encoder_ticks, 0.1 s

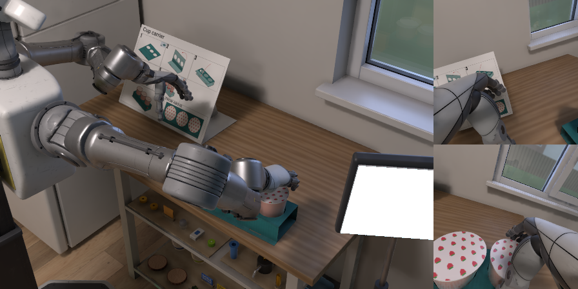R joints 32 109 -76 121 -22 -15 141, 496 -460 106, 19 25 -95, 97 -19 15, 104, tips 9 -12 131, 24 115 134, 7 115 134, -11 115 130. L joints 69 27 -69 136 33 -109 123, 501 -72 205, 11 -33 -94, -98 -18 -5, 104, tips 8 13 132, 25 -114 134, 7 -115 134, -11 -115 130. Torso joints 691. Base. Camera -398 -1177 1108, 56 58 -59, 72 -70 0
2407,3285,1178,3430,1799,1881,3651,104,9,-12,131,24,115,134,7,115,134,-11,115,130,2834,2355,1259,3596,2419,805,3449,104,8,13,132,25,-114,134,7,-115,134,-11,-115,130,691,0,0,2048

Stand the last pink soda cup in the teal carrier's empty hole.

2419,3318,1187,3457,1861,1890,3606,104,9,-12,131,24,116,134,7,115,134,-11,115,130,2833,2355,1259,3597,2419,805,3449,104,8,13,132,25,-115,134,7,-115,134,-11,-115,130,692,0,0,2048
